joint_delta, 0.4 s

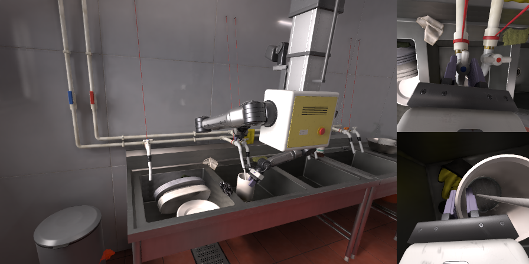R joints 34 29 -93 100 -139 38 -13, 293 7 217, 2 57 -82, 100 0 2, 16. L joints 70 23 -89 114 -144 86 82, 497 11 496, 56 -9 -82, -15 -99 1, 26. Torso joints 460. Base. Camera -716 798 900, 90 -34 -25, -35 -94 4

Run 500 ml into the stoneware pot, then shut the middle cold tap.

R497503506508480504505484 L501500499494499500497475 B500500500
